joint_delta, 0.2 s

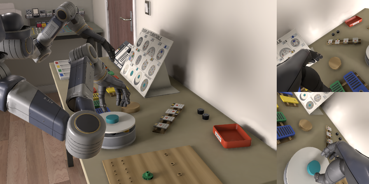R joints 25 70 -73 115 51 -87 43, 418 7 131, 0 0 -100, 81 59 0, 53, tips 15 16 125, 21 83 126, 4 87 125, -12 87 122, -27 89 109. L joints 79 75 -51 124 80 -97 42, 394 276 226, 1 -19 -98, -100 -6 0, 96, tips 15 12 123, 21 -106 124, 4 -106 125, -13 -107 122, -28 -104 102. Torso joints 505. Base. Camera 344 -1062 596, 15 92 -36, 99 -17 -2

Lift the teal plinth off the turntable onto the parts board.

R504491489500489509498510t499491499i500503500m500499500r500499500l500500500 L421520481534474507636500 B500500500
